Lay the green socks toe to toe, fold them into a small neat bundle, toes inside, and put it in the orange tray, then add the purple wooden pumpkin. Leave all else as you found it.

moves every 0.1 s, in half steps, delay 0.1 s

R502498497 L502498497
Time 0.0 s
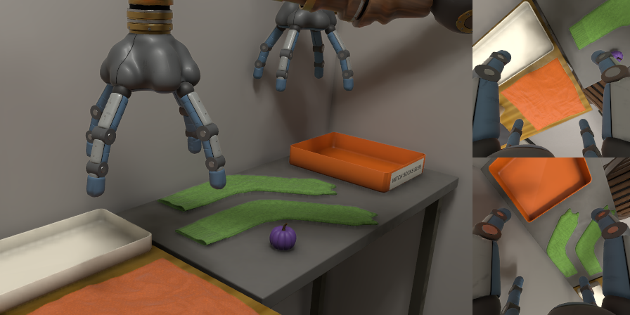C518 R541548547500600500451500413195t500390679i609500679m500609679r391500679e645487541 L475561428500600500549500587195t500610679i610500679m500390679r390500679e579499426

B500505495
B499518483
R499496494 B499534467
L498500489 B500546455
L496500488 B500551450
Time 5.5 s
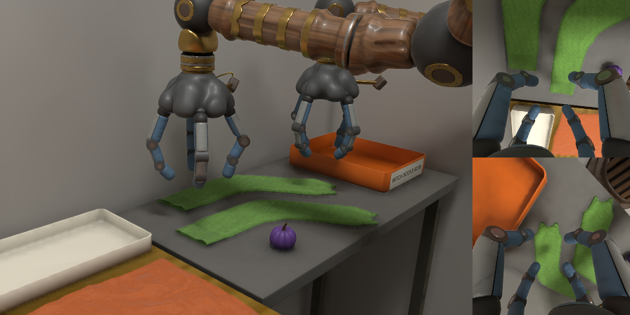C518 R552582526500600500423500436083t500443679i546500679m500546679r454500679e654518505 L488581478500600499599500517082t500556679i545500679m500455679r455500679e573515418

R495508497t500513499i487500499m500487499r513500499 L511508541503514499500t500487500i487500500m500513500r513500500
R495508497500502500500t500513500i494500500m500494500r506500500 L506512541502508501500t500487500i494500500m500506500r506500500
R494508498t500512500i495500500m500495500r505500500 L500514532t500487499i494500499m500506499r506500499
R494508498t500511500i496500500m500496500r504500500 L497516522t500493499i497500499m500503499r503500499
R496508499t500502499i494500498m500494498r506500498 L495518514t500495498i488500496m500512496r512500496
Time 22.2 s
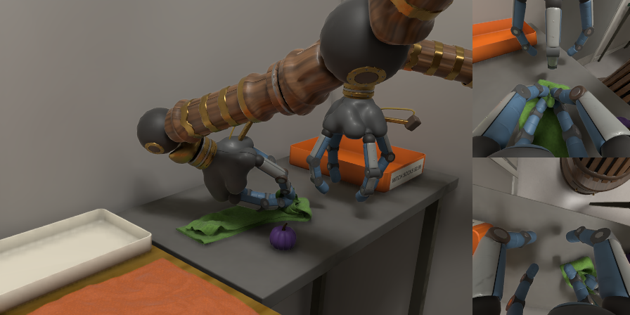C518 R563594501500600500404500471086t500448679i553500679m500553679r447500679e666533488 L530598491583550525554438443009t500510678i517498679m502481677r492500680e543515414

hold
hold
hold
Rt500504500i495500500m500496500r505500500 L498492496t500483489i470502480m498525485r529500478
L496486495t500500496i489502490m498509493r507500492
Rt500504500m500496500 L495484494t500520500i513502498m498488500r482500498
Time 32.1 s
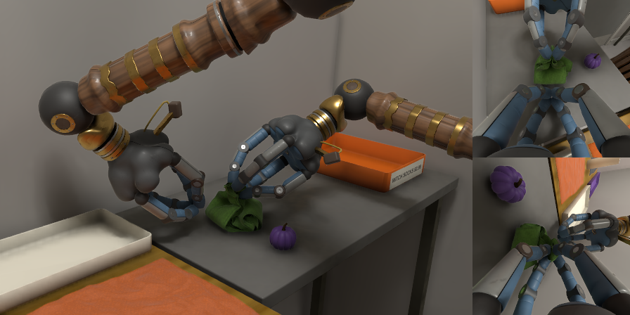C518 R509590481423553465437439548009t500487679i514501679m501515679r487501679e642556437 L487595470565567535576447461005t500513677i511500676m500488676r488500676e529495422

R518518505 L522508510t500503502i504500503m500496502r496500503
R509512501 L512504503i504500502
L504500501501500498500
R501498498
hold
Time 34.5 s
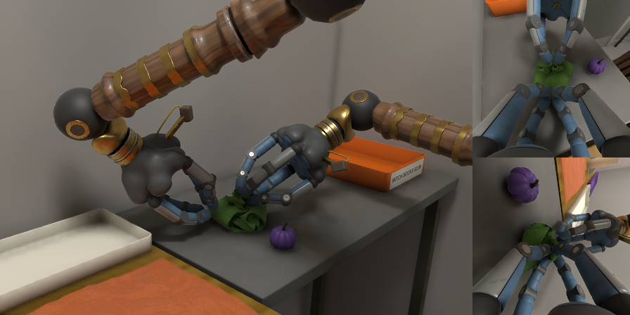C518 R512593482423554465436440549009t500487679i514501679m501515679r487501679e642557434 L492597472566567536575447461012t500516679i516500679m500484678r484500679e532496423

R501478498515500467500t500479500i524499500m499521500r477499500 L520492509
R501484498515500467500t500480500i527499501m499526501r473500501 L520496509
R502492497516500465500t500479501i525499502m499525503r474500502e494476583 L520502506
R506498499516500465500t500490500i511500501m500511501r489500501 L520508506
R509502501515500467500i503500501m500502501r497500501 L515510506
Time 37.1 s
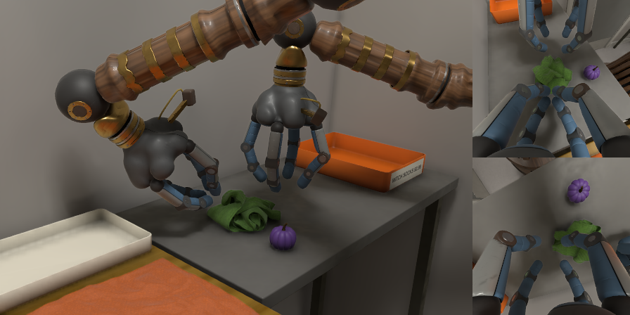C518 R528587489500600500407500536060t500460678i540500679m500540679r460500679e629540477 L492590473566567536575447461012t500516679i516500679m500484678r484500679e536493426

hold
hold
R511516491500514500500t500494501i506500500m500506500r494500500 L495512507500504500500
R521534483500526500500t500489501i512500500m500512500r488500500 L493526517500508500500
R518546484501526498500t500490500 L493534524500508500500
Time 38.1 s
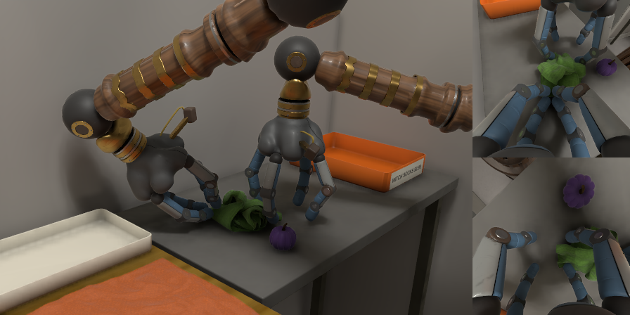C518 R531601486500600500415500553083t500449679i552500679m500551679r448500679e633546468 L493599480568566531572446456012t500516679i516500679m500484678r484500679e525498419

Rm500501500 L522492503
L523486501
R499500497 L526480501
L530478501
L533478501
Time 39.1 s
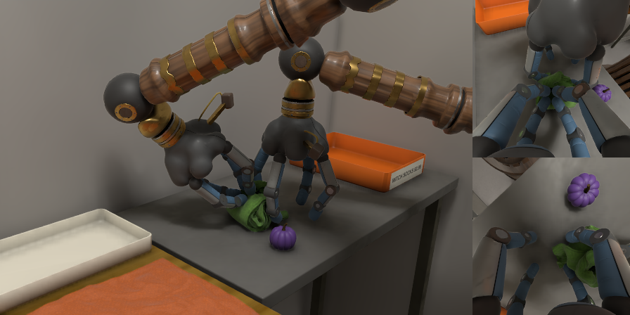C518 R533600487500600500415500553084t500448679i552500679m500552679r448500679e634547467 L510593483567567532573447456012t500516679i516500679m500484678r484499679e546493429

R541464511 L547498503
R543460512 L541502504
R539458510 L530510501
R532462507 L517514500
R519468504 L505502496
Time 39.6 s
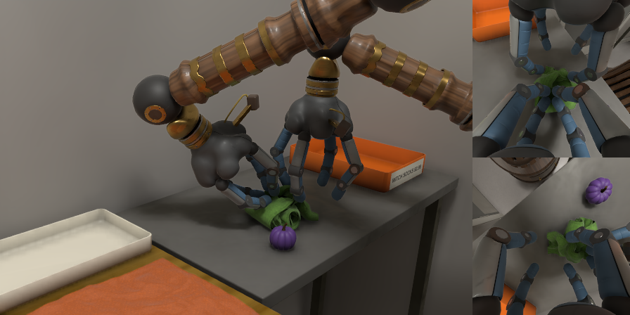C518 R544590490499600500415499553084t500448679i552500679m500552679r448500679e641549464 L520594484568567531573447456012t500516679i516500679m500484678r484499679e557493431

R512474501 L496482495
R506480499 L488460492
R503486499 L483452489e493474510
L490466490
L496488495
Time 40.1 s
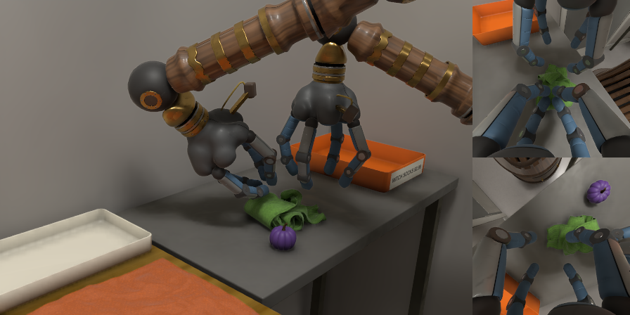C518 R546585491500600500415500553084t500448679i552500679m500552679r448500679e642548465 L518587483567567532573447456012t500516679i516500679m500484678r484499679e558490432

hold
R499498497 L499498497
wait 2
L501498496
hold
L499498497
L499498497
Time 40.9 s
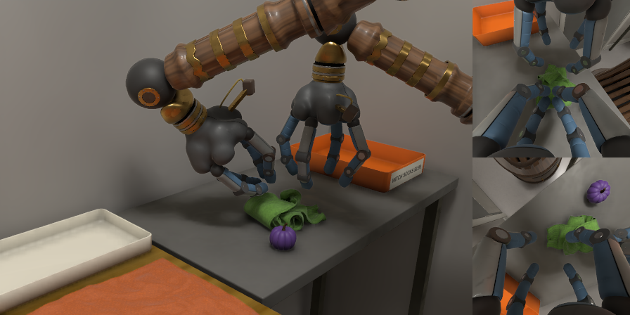C518 R546585491500600500415500553084t500448679i552500679m500552679r448500679e641548465 L518586483568567531572447456012t500516679i516500679m500484678r484499679e557489432

hold
hold
R499502502500484500500t500494500i506500500m500505500r494500500e501490523 L502510489
R494508505500468500500t500489500i511500500m500511500r489500500 L505522482
R488518507500462500500t500488500i512500500m500512500r488500500 L509534480
R482524505500460500500 L512540482
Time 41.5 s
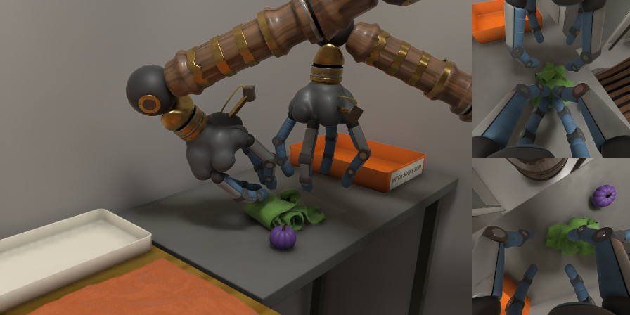C518 R545586492500600500410500543094t500443679i557500679m500557679r443500679e642547468 L518589481568567531572447456012t500516679i516500679m500484678r484499679e558491432

R483530503500462500500 L512540486
R487536501500464500500 L510536492
R494538498500468500500 L509528494
R501532498502476501500 L505518496
R507522497501488503500e511496505 L502508497m500499501
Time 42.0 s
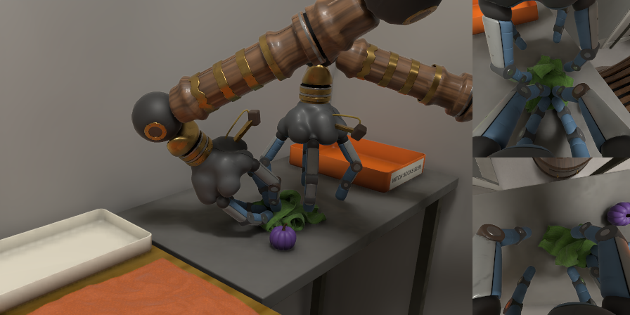C518 R542596493501600500400501507110t500435679i564500679m500565679r436500679e642544474 L521600478568566531572447456012t500516679i516500679m501485678r485500678e557497429

R513512499e512500501 L502504497r498500501
R524504500500500500500 Lm498497502r497499502
R534500496 Lm498496502r496499502
R543500498
R547504498 Lm497495503r495498503
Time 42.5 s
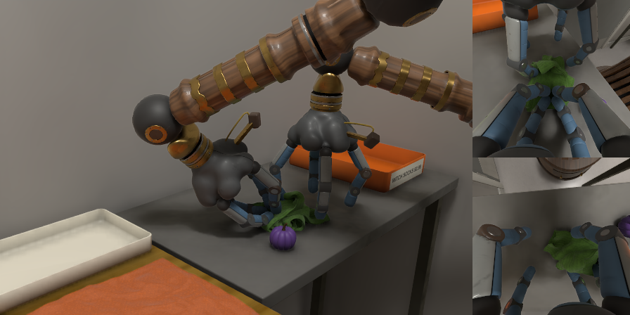C518 R548599493500600500400500503110t500435679i564500679m500565679r436500679e647545472 L521600479568567531572447456010t500516679i516500679m502486678r486501677e557497428

R550508498 Lm497494503r494498503
R551510496 Lm496494503
R551510496 Lr494498503
R547508498 Lm496494503
R543504500 Lm497493503r493498503
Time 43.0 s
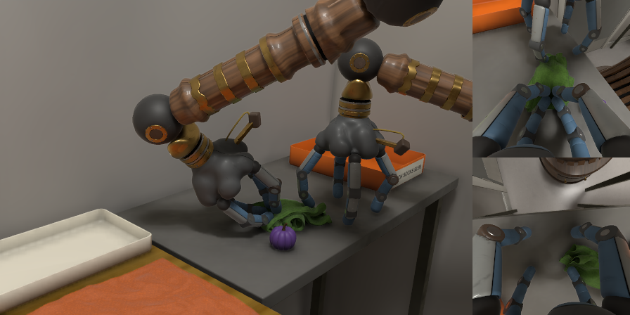C518 R561602493499600500400499504110t500435679i564500679m500565679r436500679e659548464 L521600479568566531572447456011t500516679i516500679m501486678r486501678e557497428

R539498500 L499500497m497493503
R527482499 L497490493r493498503
R513464499 L492478490m497493503r493498503
R496448495e488490528 L480460486e492478509
R483440493e484478552 L468448483e485474511
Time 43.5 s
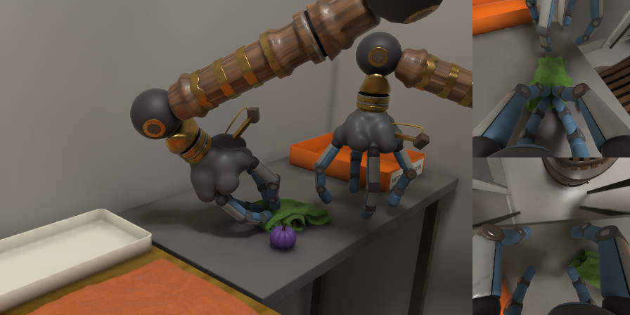C518 R569598494500600500400500504110t500435679i564500679m500565679r436500679e666548462 L520598478568567531573447456015t500516679i516500679m498482680r481499680e558496429

R485458494e487480544 L476462489m501502499r502501499e486482507
Lm502504498r505501498
Lm502505498
Lr503501499
hold
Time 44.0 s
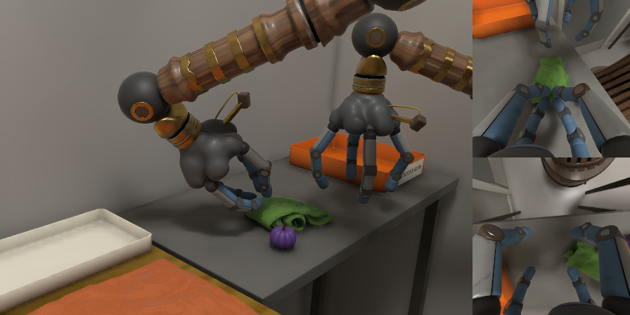C518 R566590493500600500400500504110t500435679i564500679m500565679r436500679e664545469 L516591476568567531573447456014t500516679i516500679m499483679r483499679e556492431

hold
R499498497
hold
hold
hold
R487494494500506500500t500494500i506500500m500505500r494500500e490492518 L487496484498496503500t500506500i506500500m500494500r495500500
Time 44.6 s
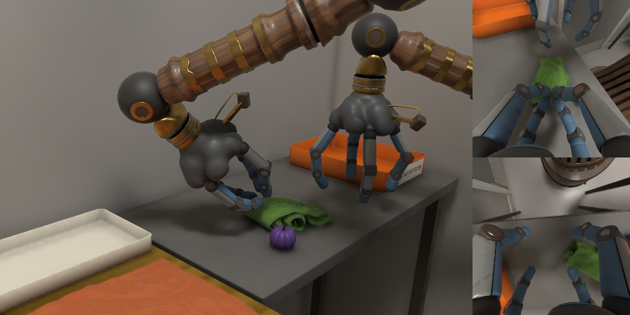C518 R566590493500600500400500504110t500435679i564500679m500565679r436500679e664545469 L516591476568567531572447456013t500516679i516500679m500484679r483500679e556492431

R473490489500514500500t500489500i511500500m500511500r489500500e481484535 L470492470495494507500t500511500i511500500m500489500r489500500
R459488486500520500500t500484500i516500500m500516500r484500500e470478547 L453488456496490509500t500516500i516500500m500484500r484500500
R450488485500524500500t500483500i518500500m500518500r482500500e461474553 L441488445494486513500t500517500i518500500m500482500r482500500
R445488482500526500500t500482500i518500500m500518500r481500500e456470554 L431486434491482513500t500518500i519500500m500481500r481500500
R444490483502528501500t500485500i516500500m500516500r484500500e454468553 L424484427490482515500t500517500i519500500m500481500r481500500
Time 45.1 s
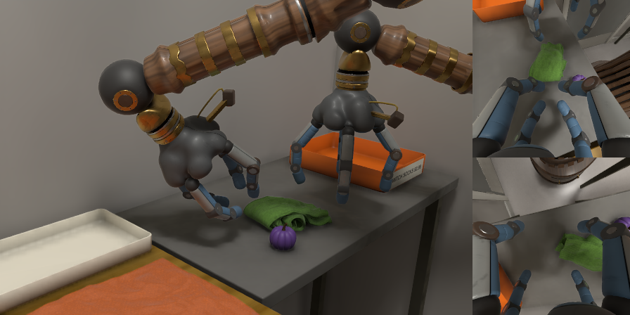C518 R558588491501600500402501518141t500419679i580500679m500580679r420500679e658541479 L506589468560572534579451464043t500532679i531500678m500470678r469500679e556492431

R444492483501528503500t500490500e452466552 L419482423489482517500t500517500i518500500m500481500r482500500
R444496483499526502500t500495500i505500499e449478533 L418482425489480517500r487500500
R444498483499526502500e444494508 L420484426490480518500
R442498482501526503500t500501500e443502495 L420484426490480518500
R442502482501516503500t500501500 L423484425489482517500
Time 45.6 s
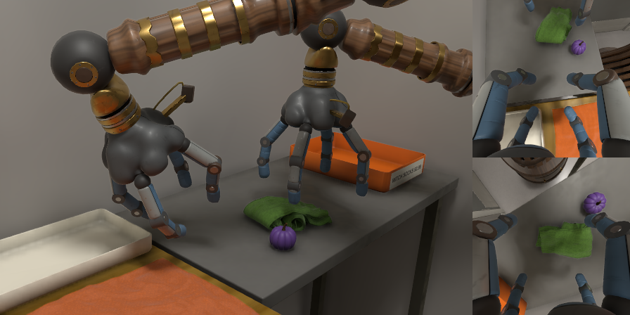C518 R542587487501600499410501543173t500403679i595500679m500596679r405500679e644534488 L483585448542583536591461484089t500554679i553500678m500446679r446500679e552491431

R446508483502506501500 L425484429490482515500
R460518487502502501500 L435488439492486512500
R475524490 L447490450494492508500e463502490
R489526495 L459492460497496505500e462498491
R497522498 L469492471
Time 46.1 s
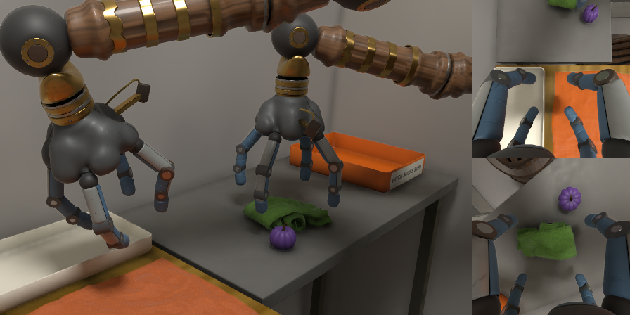C518 R529591484501600500413501550172t500404679i596500679m500596679r405500679e632534487 L464582431527590534596472500090t500555679i554500678m500445679r445500679e544493428

R499514497 L484496482
hold
hold
hold
hold
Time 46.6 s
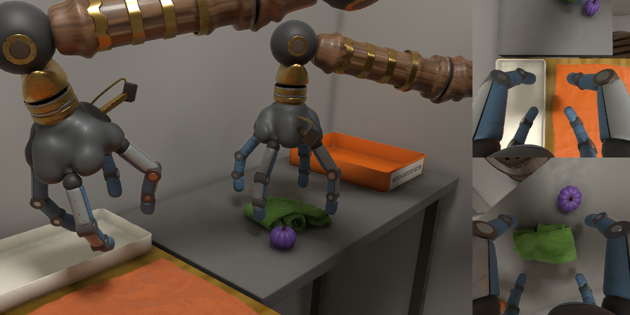C518 R529594483500600500413500550172t500404679i596500679m500596679r405500679e632535486 L460581427526591533596472501090t500555679i554500678m500445679r445500679e540493427

R501498498
L500500500
hold
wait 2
R501518498t500506500i494500500m500495500r504500499
R501536498t500511500i488500500m500489500r510500499
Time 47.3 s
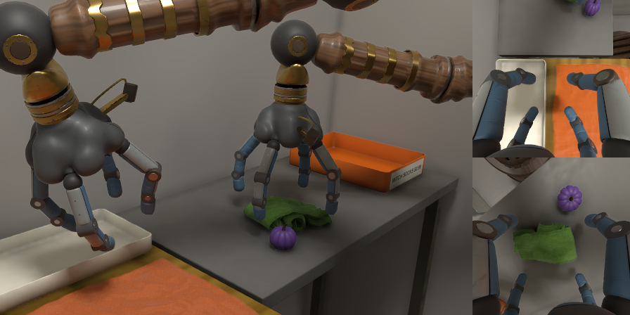C518 R529594483500600500413500550172t500404679i596500679m500596679r405500679e632535486 L459582427526591533596472501090t500555679i554500678m500445679r445500679e540493427

R501542498t500511500i487500500m500489500r511500500
R502536497t500508500i487500500m500489500r512500500
R501524496i487500500m500488500r513500500
R501510498t500504500i487500500m500488500r512500500e497496505
Rt500505500i488500500m500488500r512500500
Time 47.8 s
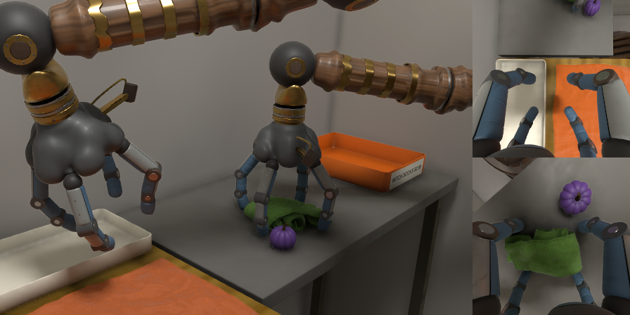C518 R529604483501600500413501550144t500417679i578500679m500581679r420500679e633537483 L459582427526591533596472501090t500555679i554500678m500445679r445500679e540493427

R501500498t500508500i488500500m500488500r512500500
Rt500509500i488500500m500488500r512500500
Rt500509500i488500500m500488500r512500500
Rt500510500i488500500m500488500r512500500
Rt500512500i488500500m500488500r512500500
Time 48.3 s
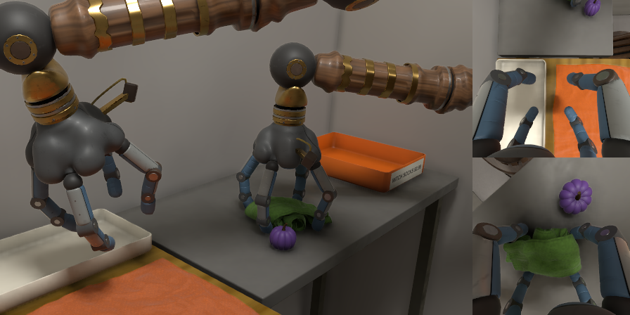C518 R529604484500600500413500550117t500428679i561500679m500565679r437500679e633537484 L459582427526591533596472501090t500555679i554500678m500445679r445500679e540493427

Rt500512500i488500500m500488500r512500500
Rt500512500i488500500m500488500r512500500
Rt500513500i495500500m500488500r510500500
Rt500513500i495500500m500495500r505500500
Rt500511500m500495500r504500500
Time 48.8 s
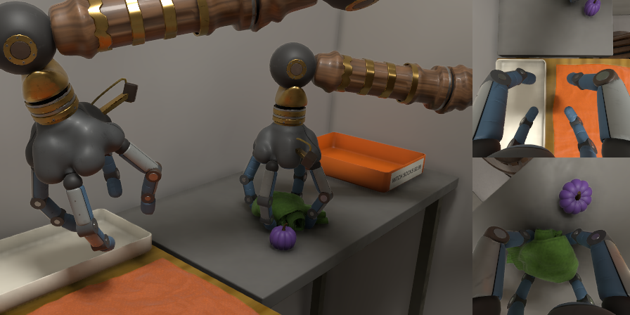C518 R529604484500600500413500550082t500447679i545500679m500549679r454500679e633537484 L459582427526591533596472501090t500555679i554500678m500445679r445500679e540493427

R501496498t500506500m500496500
R501476498t500504498i493500498m500492498r508500498
R501452498t500511496i482500494m500481494r519500494
R503426499t500514495i478500492m500479492r522500492
R508410506t500509498i487500496m500488496r513500496e492478529 L502498497
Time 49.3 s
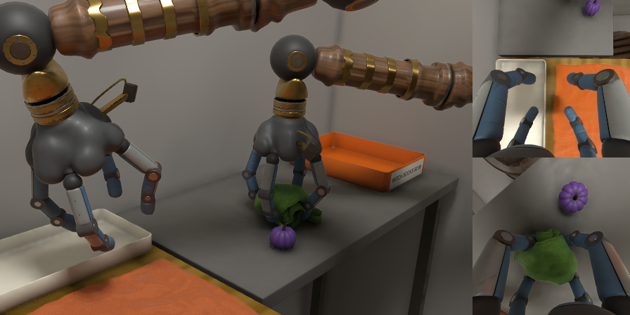C518 R529600484500600500413500550064t500458678i540500678m500541678r460500678e633536485 L459582427526591533596472501090t500555679i554500678m500445679r445500679e540493427

R525412527500494500500t500502500i497500500m500498500r502500500e510472536
R546426553500490500500t500499502i503500503m500503503r497500503e532458556
R562458572498486499500t500498502i504500503m500505503r496500503e555450564
R572484586498482499500i504500502r496500502e565460550
R574496590498482499500i503500502m500503502r497500502e569472530
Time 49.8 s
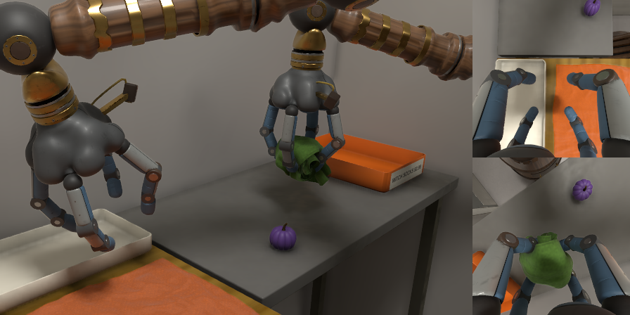C518 R536580492499600501411499545043t500466677i528500675m500529675r473500675e641528496 L460582427526591533596472501090t500555679i554500678m500445679r445500679e540493427

R575498585498482499500m500502502e566476523
R575498585501482498500t500499500i502500501m500502501r498500501e563474521
R575498585501482498500t500499501m500501501e560472519
R572498586501482498500e556470517
R572498586500482500500r499500501e554468517
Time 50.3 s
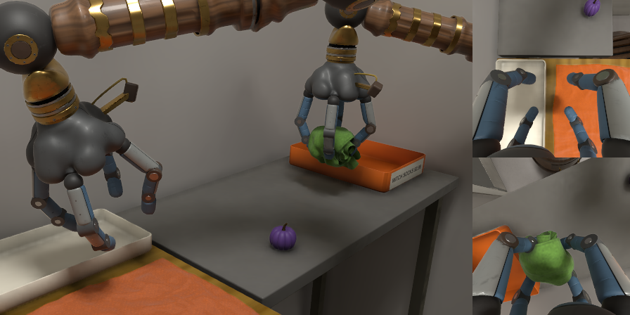C518 R558579518500600500404500527050t500464678i532500678m500534678r468500678e661521502 L460582427526591533596472501090t500555679i554500678m500445679r445500679e540493427

R574498587500482500500
R574496587501482498500
R573496584501482498500i500500501
R573500584500484500500e537466513
R570510582500488500500e531470511
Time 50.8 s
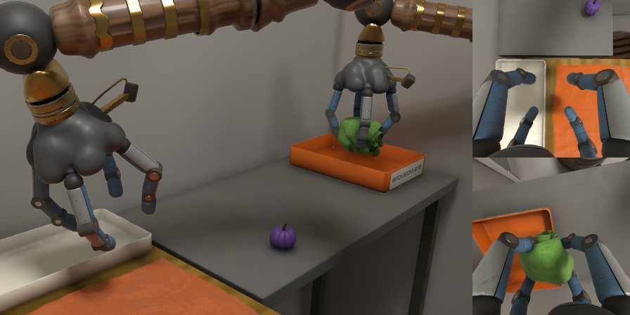C518 R578579542500600499400500510051t500464679i533500678m500534679r467500679e675513505 L460582427526591533596472501090t500555679i554500678m500445679r445500679e540493427

R563526574503490499500t500501500e521484505
R541556547e503510492
R514580515e483536479
R497576493r501500500e474540478
R490558486e476528486
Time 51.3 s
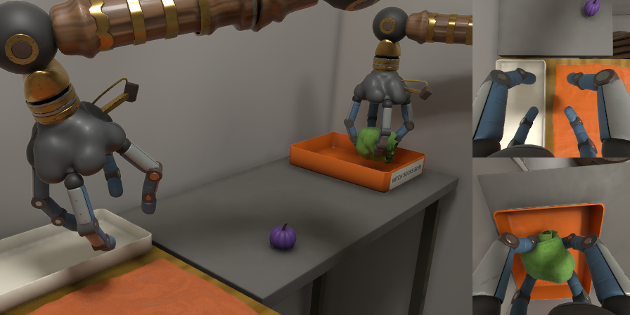C518 R591591559500600499400500502050t500464679i533500679m500534679r467500679e680512504 L460582427526591533596473501090t500555679i554500678m500445679r445500679e540493427

R489540485
R490528486
R496514492
hold
hold
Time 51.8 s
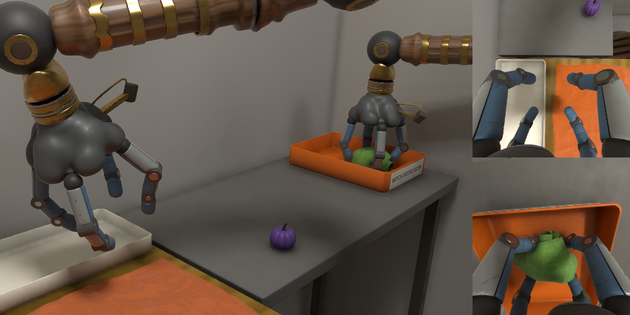C518 R589602557500600500400500503050t500464679i533500679m500534679r468500679e677517501 L460582427526591533596472501090t500555679i554500678m500445679r445500679e540493427

hold
Rt500498500i502500500m500502500r497500500
R499498494t500485502i516500502m500515502r484500502
R499496494t500470501i532500501m500531501r467500501
R501496496i536500499m500534500r464500500
R502496497t500478498r468500498
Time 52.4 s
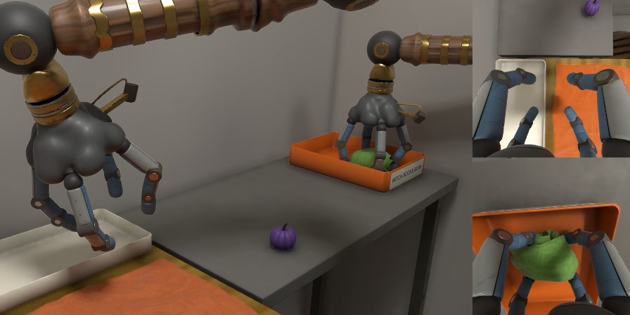C518 R589602556500600500400500503091t500443681i553500681m500554680r448500680e677517501 L460582427526591533596472501090t500555679i554500678m500445679r445500679e540493427

R501492498r477500498
R499472497r491500499
R499450497r501500500
R499424494
R495408489r504500500e506470523
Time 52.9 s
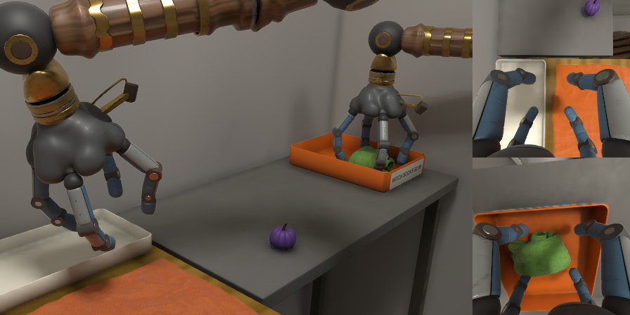C518 R589595556500600500400500503124t500428679i572500679m500572679r424500678e678516502 L460582427526591533596472501090t500555679i554500678m500445679r445500679e540493427

R479418464e498478521
R462442435r502500500e486494510
R448470416e476510500
R444490408
R442500405498498499500
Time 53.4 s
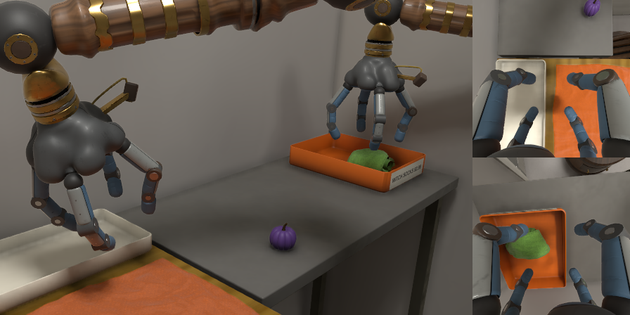C518 R580579542500600501400500503124t500428679i572500679m500572679r428500678e678513504 L460582427526591533596472501090t500555679i554500678m500445679r445500679e540493427

R444500404
R443500406
R443500406499496502500e455520496
R443500406e452516496
R443500406500496500500e446518494
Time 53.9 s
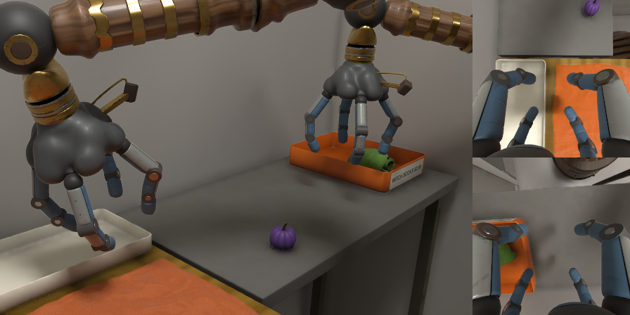C518 R565579517500600501400500501124t500428679i572500679m500572679r428500678e668520501 L460582427526591533596472501090t500555679i554500678m500445679r445500679e540493427

R444500404e441520491
R443500406498498499500e440514495
R443500406497496501500e438492513
R443500406499496502500e435490514
R445500407e431504499
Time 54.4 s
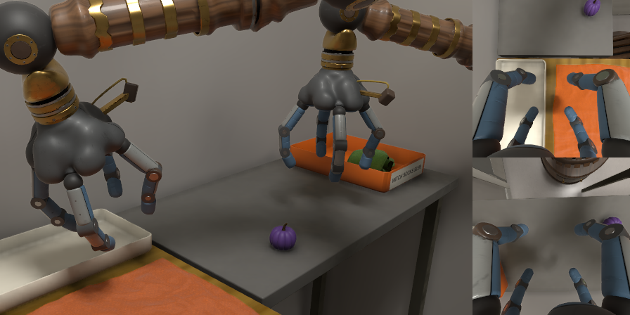C518 R550580494501600500400501498124t500428679i572500679m500572679r428500678e653523501 L460582427526591533596472501090t500555679i554500678m500445679r445500679e540493427

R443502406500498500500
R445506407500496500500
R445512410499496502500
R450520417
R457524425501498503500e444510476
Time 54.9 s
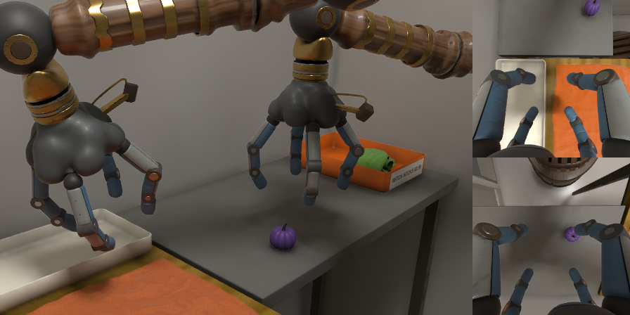C518 R534582467501600500400501496124t500428679i572500679m500572679r428500678e634526497 L460582427526591533596472501090t500555679i554500678m500445679r445500679e540493427

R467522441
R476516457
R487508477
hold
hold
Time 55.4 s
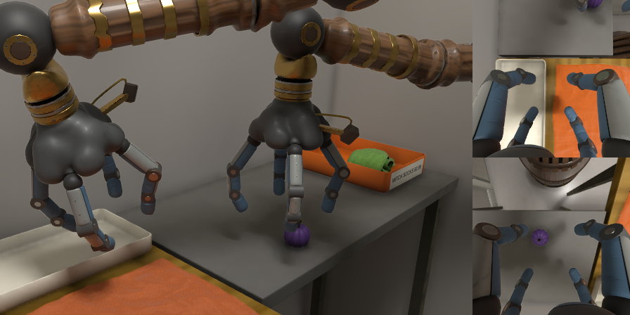C518 R527587456500600500400500495124t500428679i572500679m500572679r428500678e623528492 L460582427526591533596472501090t500555679i554500678m500445679r445500679e540493427

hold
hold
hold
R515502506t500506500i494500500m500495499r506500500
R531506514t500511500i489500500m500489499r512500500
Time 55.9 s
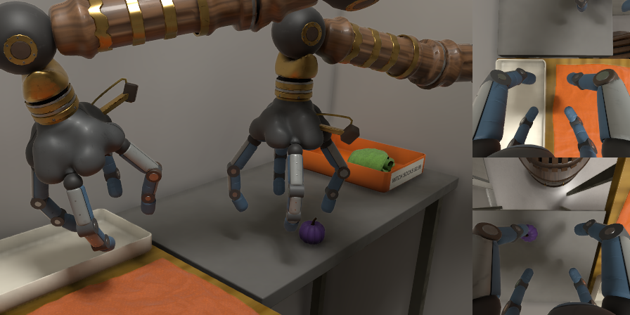C518 R527587456500600500400500495124t500428679i572500679m500572679r428500678e624528492 L460582427526591533596472501090t500555679i554500678m500445679r445500679e540493427

R543508522t500512500i488500500m500488500r512500500
R548510525t500512500i488500500m500488500r512500500
R547518523t500512500i488500500m500489500r512500500
R539530517t500512500i488500500m500488500r511500500
R522538510t500512500i488500500m500488500r511500500
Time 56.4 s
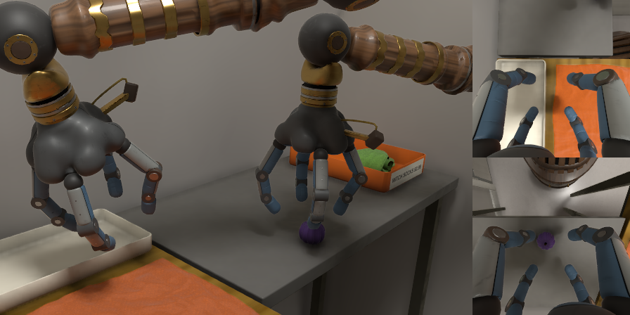C518 R538591462499600500400499495089t500447679i555500679m500555679r446500678e637530493 L460582427526591533596472501090t500555679i554500678m500445679r445500679e540493427

R509542504t500512500i489500500m500489500r511500500
R503534499t500505500i489500500m500489500r511500500e498500499
R499524497t500505500i495500500m500495500r504500500
R501518496i495500500m500496500r504500500
R502516497t500505498i495500498m500496498r505500498
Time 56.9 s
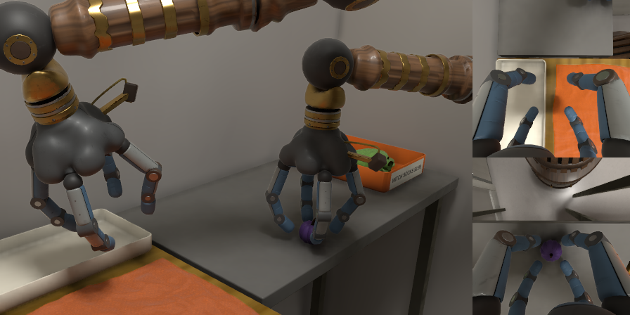C518 R540600463500600500400500495061t500460679i541500679m500541679r459500679e641531492 L460582427526591533596472501090t500555679i554500678m500445679r445500679e540493427

R501510498t500501500i498500500m500498500r502500500
Rt500502499i497500499m500496499r503500499
Rt500506498i492500497m500491497r508500497
Rt500500501i499500500m501500500r500500501
Ri502500502m500502502
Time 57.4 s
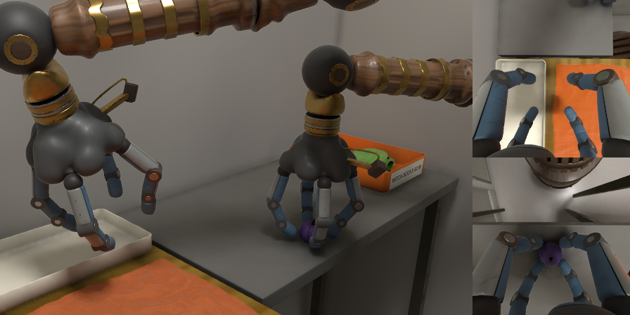C518 R540602463500600500400500495048t500465677i534500676m500534676r466500676e641532491 L460582427526591533596472501090t500555679i554500678m500445679r445500679e540493427

Rt500501502i500500503m500500503r500500503
Rt500504500i498500501m500498501r503500501
R501498498t500505500i495500500m500495500r505500500
Rt500505500i494500500m500494500r506500500
Rt500505500i495500500r506500500
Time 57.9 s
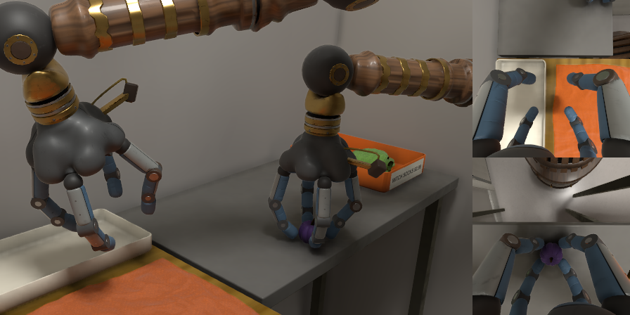C518 R540602463500600500400500495047t500467679i534500679m500534679r466500679e641532491 L460582427526591533596472501090t500555679i554500678m500445679r445500679e540493427

Rt500502500i494500500m500499500r506500500
Rt500502499i496500498m500495498r504500498
Rt500506497i490500495m500489495r509500495
Rt500510495i485500492m500484492r514500492
R501496498t500511495i484500493m500484493r515500493
R501476498
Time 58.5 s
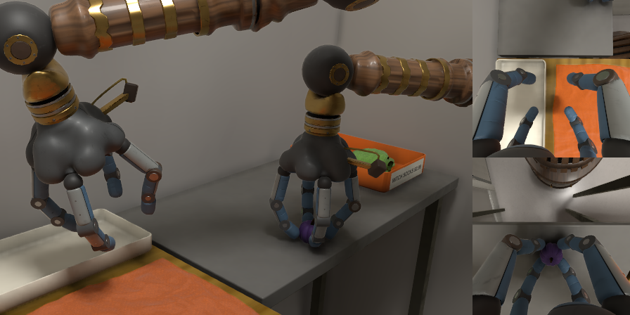C518 R540602463500600500400500495041t500470679i530500679m500530679r470500679e641532491 L460582427526591533596472501090t500555679i554500678m500445679r445500679e540493427

R500454500
R501432506
R506420519i485501493
R514438553
R523466586
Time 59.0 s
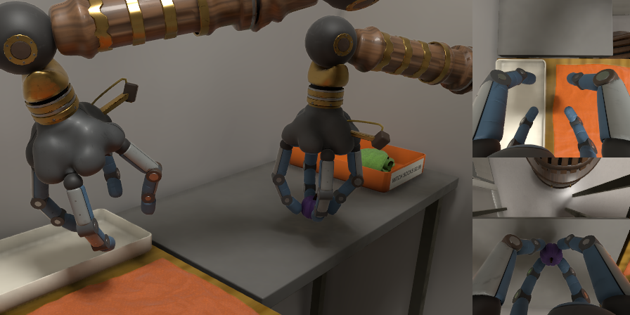C518 R541589465499600500400499495040t500470679i530500679m500530679r470500678e641529494 L460582427526591533596472501090t500555679i554500678m500445679r445500679e540493427

R528486604e538466536
R528494608
R529498607
R528500604
R529498607501500498500
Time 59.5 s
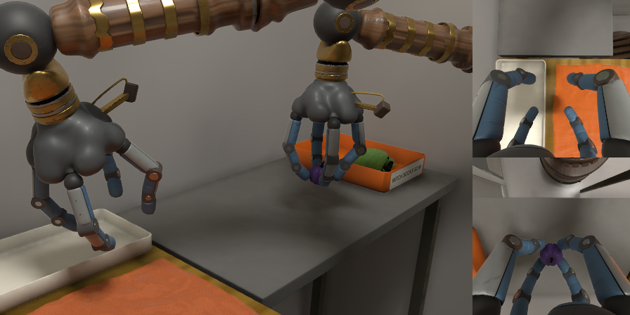C518 R548584492500600500400500495040t500470679i530500679m500530679r470500678e652521502 L460582427526591533596472501090t500555679i554500678m500445679r445500679e540493427

R527496606
R529498607e519468525
R527498606e515468525
R527496606e511468522
R528498604e505470521
